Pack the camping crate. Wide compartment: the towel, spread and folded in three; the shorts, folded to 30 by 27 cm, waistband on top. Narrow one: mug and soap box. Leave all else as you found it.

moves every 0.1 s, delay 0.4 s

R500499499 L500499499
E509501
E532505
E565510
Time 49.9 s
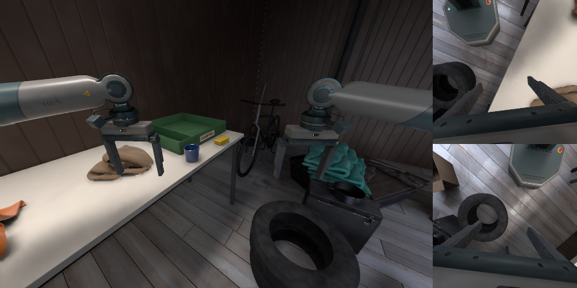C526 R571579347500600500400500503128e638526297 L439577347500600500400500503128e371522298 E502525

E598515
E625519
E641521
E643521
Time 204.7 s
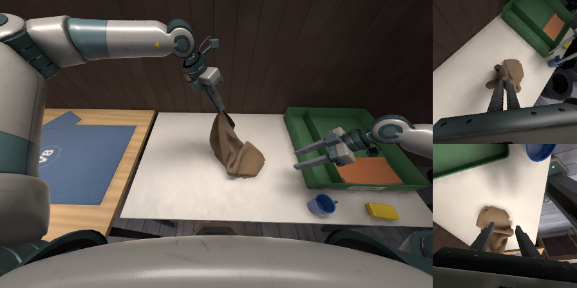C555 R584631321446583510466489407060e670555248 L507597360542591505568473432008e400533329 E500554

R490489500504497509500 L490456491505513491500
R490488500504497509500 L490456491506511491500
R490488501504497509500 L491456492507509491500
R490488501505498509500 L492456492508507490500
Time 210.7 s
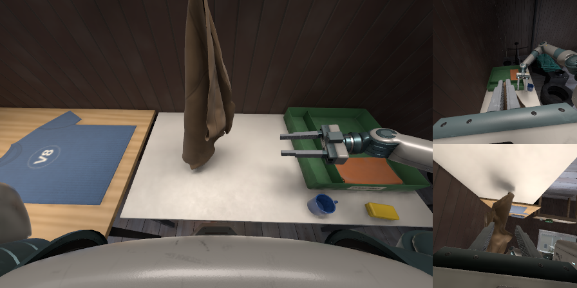C555 R562609325407531518482503402060e671557247 L495509348590543509510500400008e372528309 E500554

hold
hold
hold
hold
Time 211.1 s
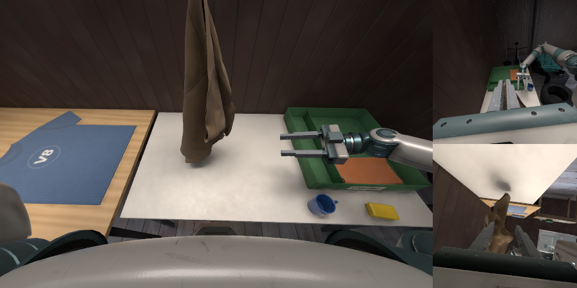C555 R562609325407531518482503402060e671557247 L495509348590543509510500400008e372528309 E500554

hold
hold
hold
hold
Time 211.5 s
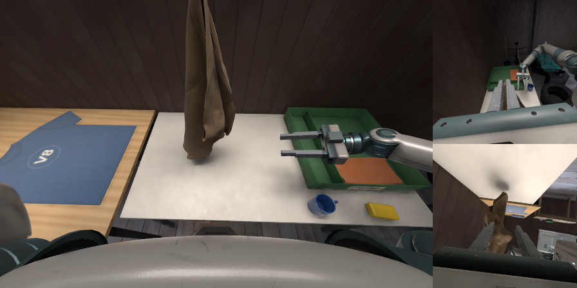C555 R562609325407531518482503402060e671557247 L495509348590543509510500400008e372528309 E500554

hold
hold
hold
hold
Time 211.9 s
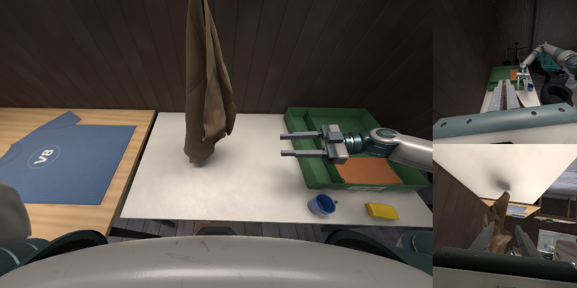C555 R562609325407531518482503402060e671557247 L495509348590543509510500400008e372528309 E500554

hold
hold
hold
hold
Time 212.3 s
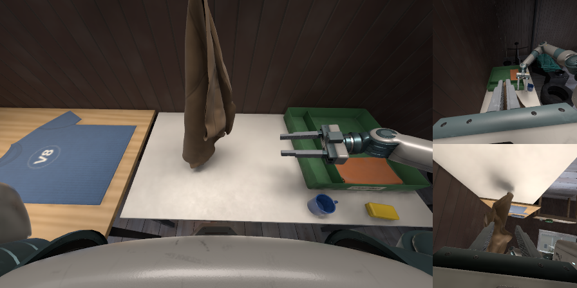C555 R562609325407531518482503402060e671557247 L495509348590543509510500400008e372528309 E500554

hold
hold
hold
hold
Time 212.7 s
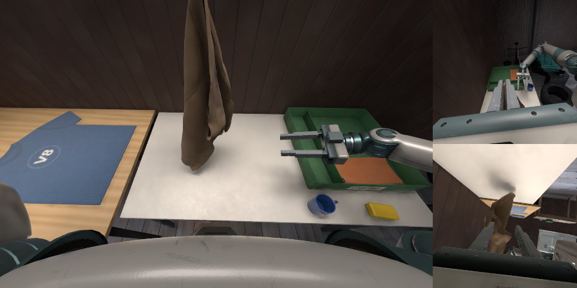C555 R562609325407531518482503402060e671557247 L495509348590543509510500400008e372528309 E500554

hold
hold
hold
hold
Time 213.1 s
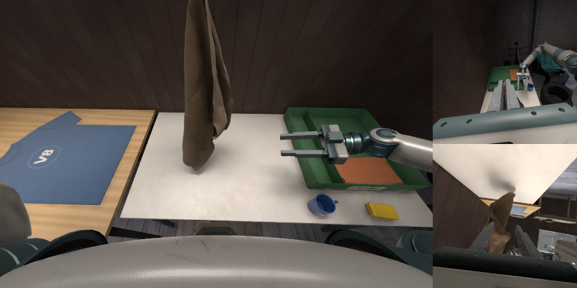C555 R562609325407531518482503402060e671557247 L495509348590543509510500400008e372528309 E500554

hold
hold
hold
hold
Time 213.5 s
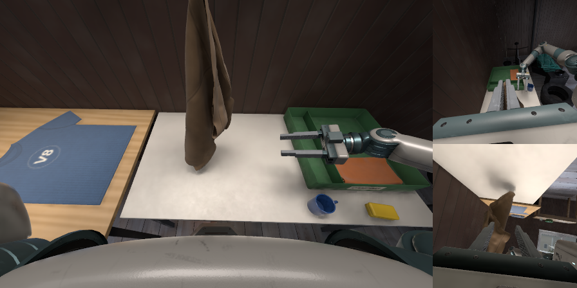C555 R562609325407531518482503402060e671557247 L495509348590543509510500400008e372528309 E500554

hold
hold
hold
hold
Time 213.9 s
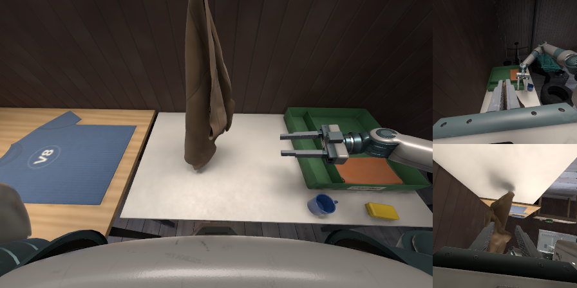C555 R562609325407531518482503402060e671557247 L495509348590543509510500400008e372528309 E500554

hold
hold
hold
hold
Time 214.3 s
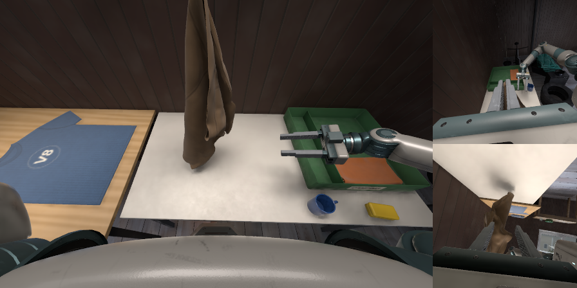C555 R562609325407531518482503402060e671557247 L495509348590543509510500400008e372528309 E500554

hold
hold
hold
hold
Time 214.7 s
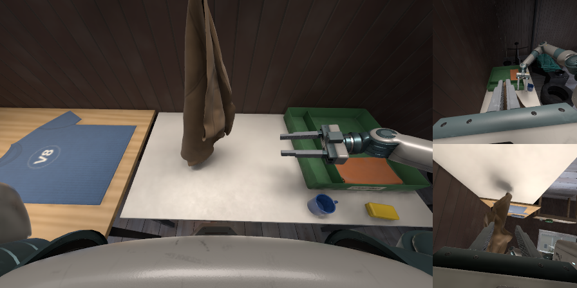C555 R562609325407531518482503402060e671557247 L495509348590543509510500400008e372528309 E500554

hold
hold
hold
hold
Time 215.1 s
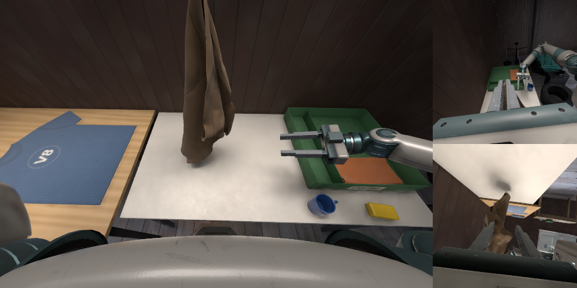C555 R562609325407531518482503402060e671557247 L495509348590543509510500400008e372528309 E500554

hold
hold
hold
hold
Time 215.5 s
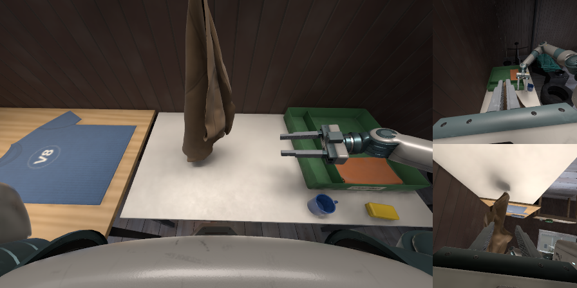C555 R562609325407531518482503402060e671557247 L495509348590543509510500400008e372528309 E500554

hold
hold
hold
hold
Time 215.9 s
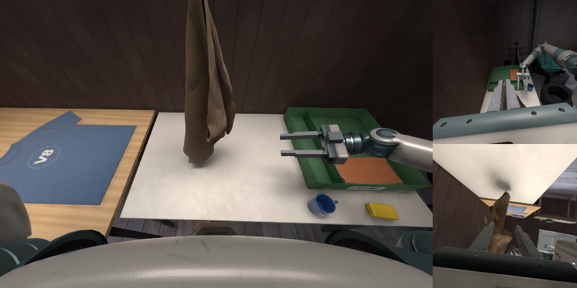C555 R562609325407531518482503402060e671557247 L495509348590543509510500400008e372528309 E500554

hold
hold
hold
hold
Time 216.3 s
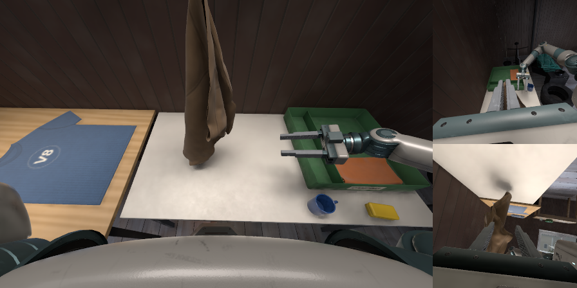C555 R562609325407531518482503402060e671557247 L495509348590543509510500400008e372528309 E500554

hold
hold
hold
hold
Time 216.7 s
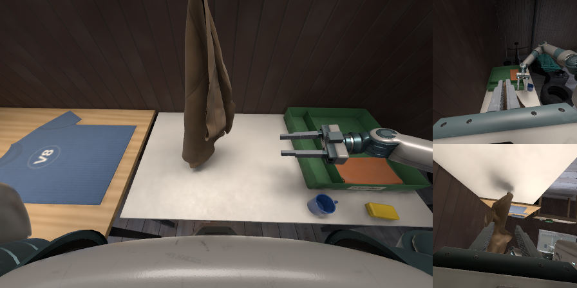C555 R562609325407531518482503402060e671557247 L495509348590543509510500400008e372528309 E500554

hold
hold
hold
hold
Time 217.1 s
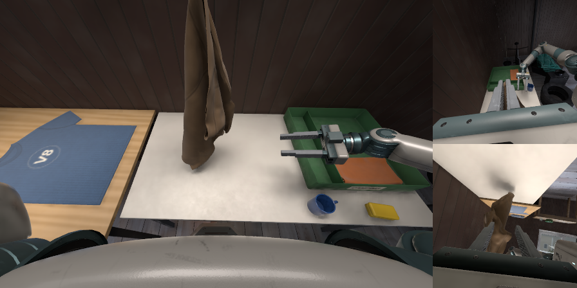C555 R562609325407531518482503402060e671557247 L495509348590543509510500400008e372528309 E500554

hold
hold
hold
hold
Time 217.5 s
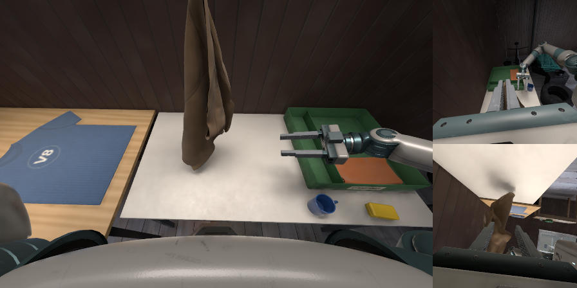C555 R562609325407531518482503402060e671557247 L495509348590543509510500400008e372528309 E500554

hold
hold
hold
hold
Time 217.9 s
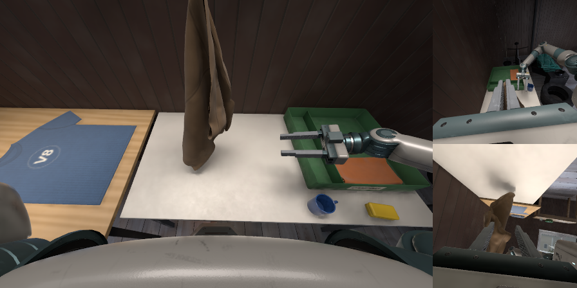C555 R562609325407531518482503402060e671557247 L495509348590543509510500400008e372528309 E500554

hold
hold
hold
hold
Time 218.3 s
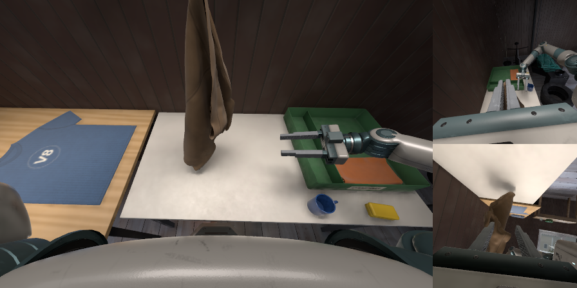C555 R562609325407531518482503402060e671557247 L495509348590543509510500400008e372528309 E500554

hold
hold
hold
hold
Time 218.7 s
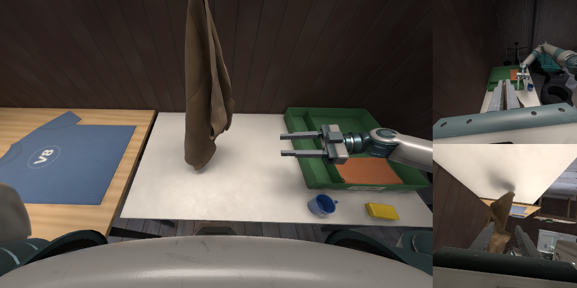C555 R562609325407531518482503402060e671557247 L495509348590543509510500400008e372528309 E500554

hold
hold
hold
hold
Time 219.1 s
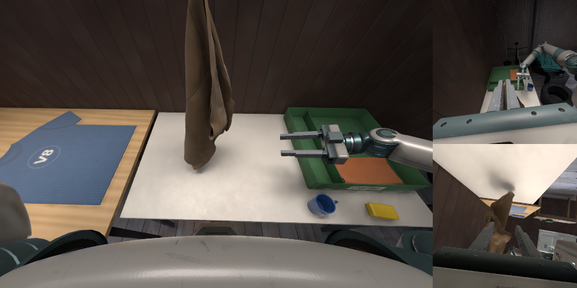C555 R562609325407531518482503402060e671557247 L495509348590543509510500400008e372528309 E500554

hold
hold
hold
hold
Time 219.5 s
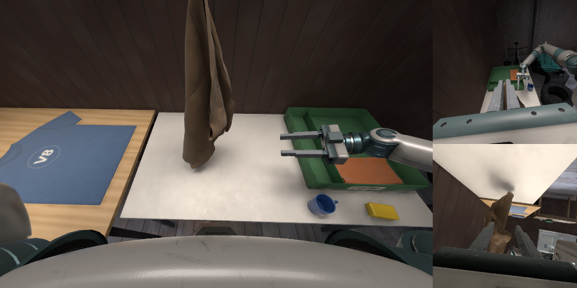C555 R562609325407531518482503402060e671557247 L495509348590543509510500400008e372528309 E500554

hold
hold
hold
hold
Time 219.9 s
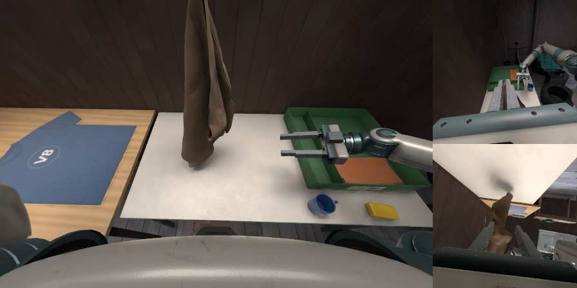C555 R562609325407531518482503402060e671557247 L495509348590543509510500400008e372528309 E500554

hold
hold
hold
hold
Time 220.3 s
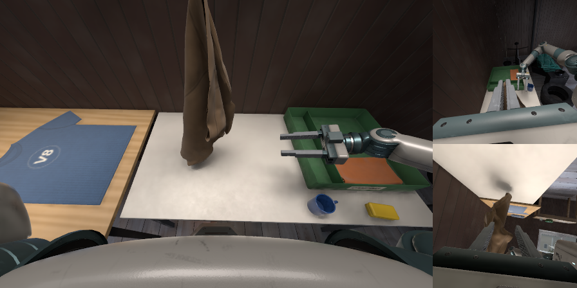C555 R562609325407531518482503402060e671557247 L495509348590543509510500400008e372528309 E500554

hold
hold
hold
hold
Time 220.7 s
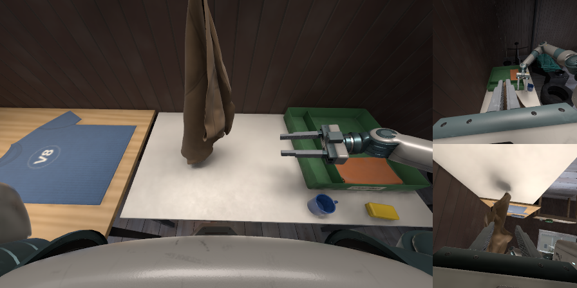C555 R562609325407531518482503402060e671557247 L495509348590543509510500400008e372528309 E500554

hold
hold
hold
hold
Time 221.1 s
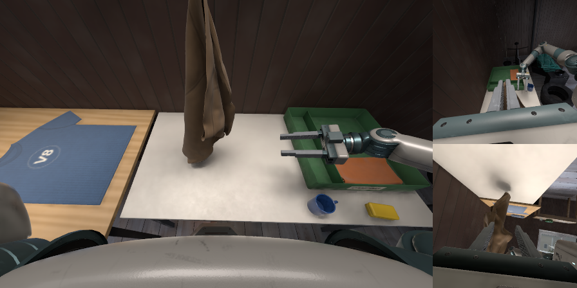C555 R562609325407531518482503402060e671557247 L495509348590543509510500400008e372528309 E500554

hold
hold
R499499499500500500490 L498498499500498499500
L498498499500496499500
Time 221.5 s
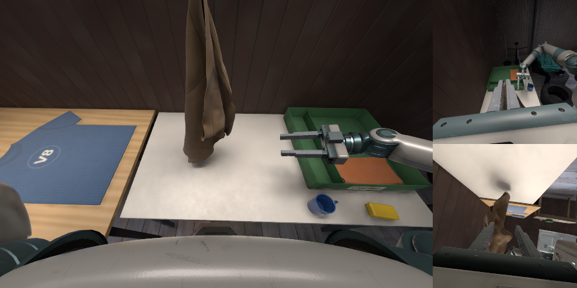C555 R562609325407531518482503402060e671557247 L495509348590543509510500400008e372528309 E500554

R498499500500501500500 L497497500501494500500
R498499500500502500500 L497497500501493500500
R498499500 L497496501501492500500
R499499500500502501500 L497497501500492500500
R499499501500502501500 L498497501500491500500
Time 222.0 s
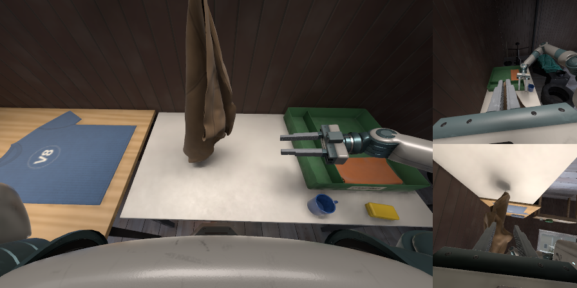C555 R562609325407531518482503402050e671557247 L495509348590542510512500401008e371528308 E500554

R499499501500502501500 L497496501500491499500
R498499501500502500500 L497497501500490499500e494488489
R498499501500502500500 L496496502500489500500
R497499501500502500500 L497496502500489500500
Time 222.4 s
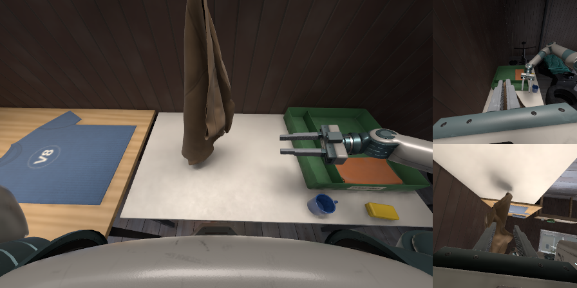C555 R562608325407531520480503402050e671557247 L494509349588543519520500402008e370525306 E500554

R497499501500503501500 L497496502500488500500
R497499502 L497497503501488500500
R497499503500503501500 L496496503501487500500
R497498503500503500500 L496496503501487500500
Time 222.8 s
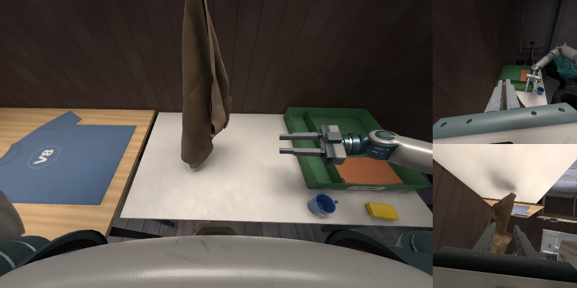C555 R561609326407530522478503403050e671557247 L493508350586542529532500405008e368522302 E500554

R497498502499503500500 L496496503500487500500
R497498502500503500500 L496497502500487500500
R497498502500503501500 L496496502500486499500
R496499502500503501500 L496497502501486500500
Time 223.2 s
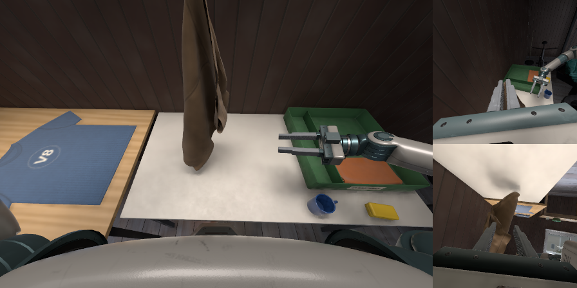C555 R560609327408529525475503403050e671557247 L493507352581543541545500411009e367517299 E500554

R496499502500503501500 L496497503501486500500
R496499502500503501500 L496497503501487500500
R497498503 L496497503500487500500
R496498503499503500500 L496498502500487500500e509483498
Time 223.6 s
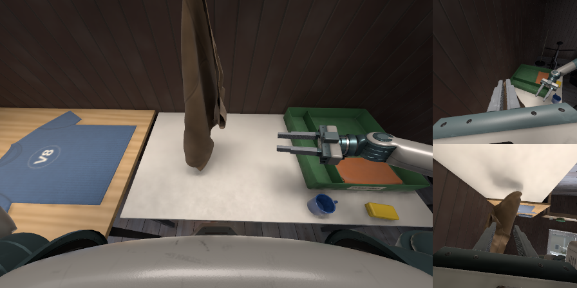C555 R560608328409529528471502404050e671557247 L492507353573543553558500419009e367511296 E500554

R496498503499503500500 L496498502500487500500e510482498
R496499502500503501500 L496498502500486500500
R496498502500503501500 L496498501501486500500
R496499502500503501500 L496499502501486500500
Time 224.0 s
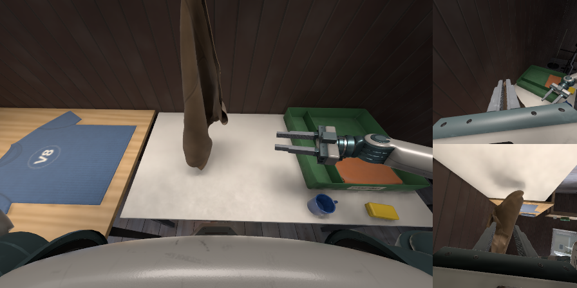C555 R558608329409528531468501405050e671558248 L491506355564542564571500429009e369506295 E500554

R495498503500504500500 L496498502501487500500
R495499503501504500500 L496499502500487500500
R495499503501504500500 L496498502500487500500
R495499503501504501500 L497499502500487500500
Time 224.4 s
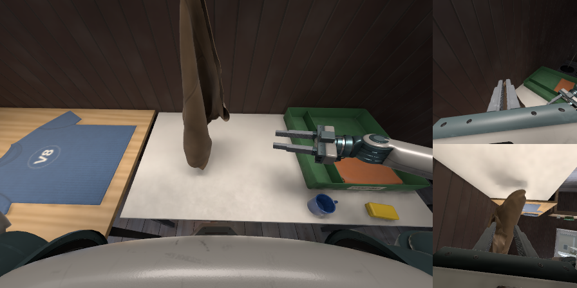C555 R558608331410528534465501406050e671558248 L490506356554543572580500440009e373500295 E500554

R495498503500505501500 L497498502500487500500
R495498503500505501500 L497499502501486500500e521481502
R495498503500505500500 L497499502501486500500
R494498503501504500500 L496499501501486500500
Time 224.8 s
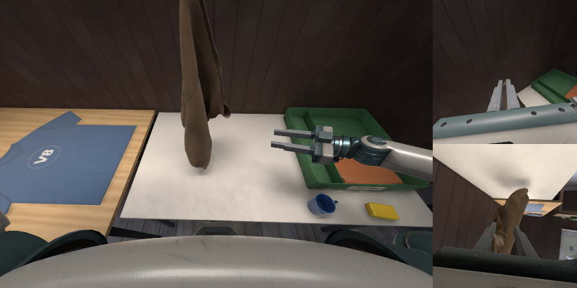C555 R556608332412528538461501408050e670559249 L489506357542542580588501453009e378494296 E500554

R494497503501504501500 L496499501500486500500
R493498503501504501500 L496499501500487500500
R493498503500504501500 L497499501500487500500
R493497503500504500500 L497500501501487500500
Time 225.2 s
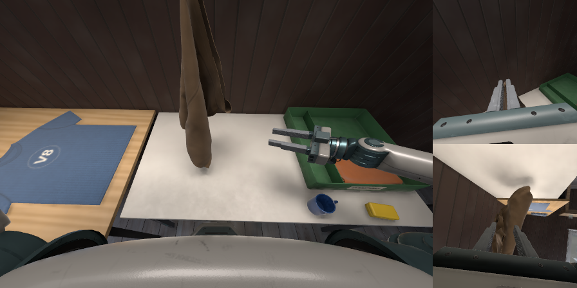C555 R554607334414527543455500411050e670561249 L488506358527542587595501470009e386487297 E500554

R493497504500504500500 L497500501501487500500
R493497504501505500500 L496500501501487500500e525485502
R493497504501505501500 L496500500500487500500
R493497503 L496500500500488500500
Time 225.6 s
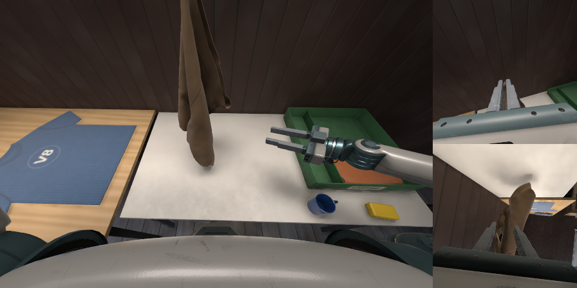C555 R552607335416525547451500413050e670563250 L487506359513542590599500485009e394482298 E500554

R493498503500503500500e498500511 L496499500500489500500
R493497504500504500500e498496514 L496500500501490500500
R493496504500504500500e498496513 L496502500501491500500
R493495504500504500500e498496513 L496506500500492500500
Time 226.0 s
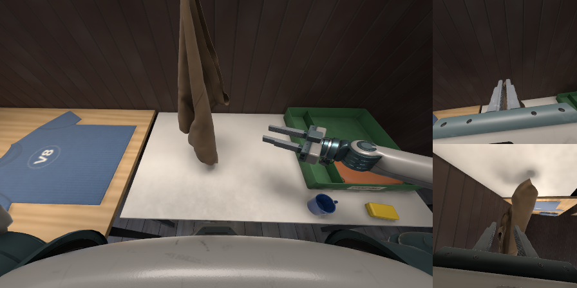C555 R550606337418525552446501416050e669565252 L486507360499542591600500501009e402477299 E500554

R493494504500504500500e498496513 L497511500500493500500
R492493504500504500500e498496514 L497517500500495500500
R492492504500503500500e497497513 L497520500500496500500e511498503
R493492504500503500500e498497512 L497520499500496500500e511493497
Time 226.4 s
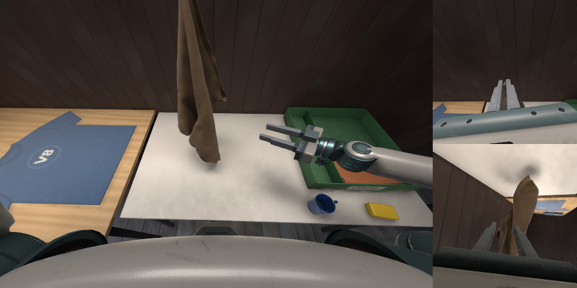C555 R548606339420524556443500418050e668564256 L486507361488542590599500513009e409474299 E500554

R494492503500503500500e498497511 L497518499500496500500e511493496
R496494501e498497508 L498512498e508497499
hold
hold
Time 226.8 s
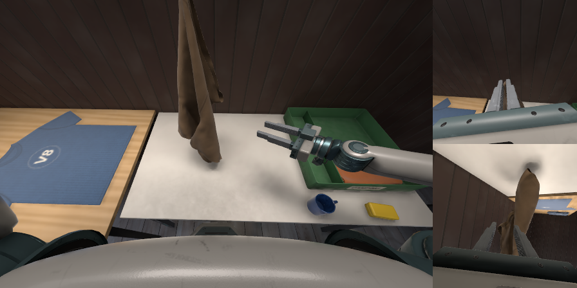C555 R546604340423524559440500420050e668563260 L485512362482542589598501520009e413474301 E500554

hold
hold
hold
hold
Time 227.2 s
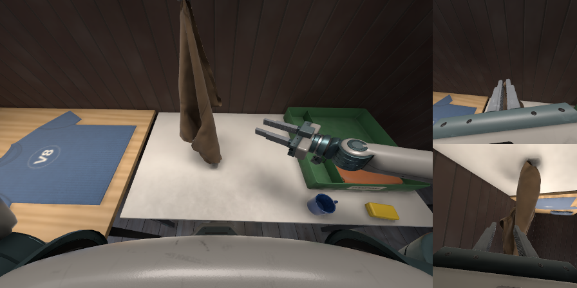C555 R544602342424524561437500422050e667562262 L485518362478542588597501524009e416472300 E500554

hold
hold
hold
hold
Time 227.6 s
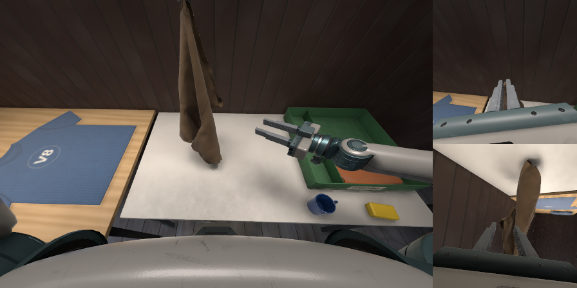C555 R544602342424524561437500422050e667562262 L485518362478542588597501524009e416472300 E500554

hold
hold
hold
hold
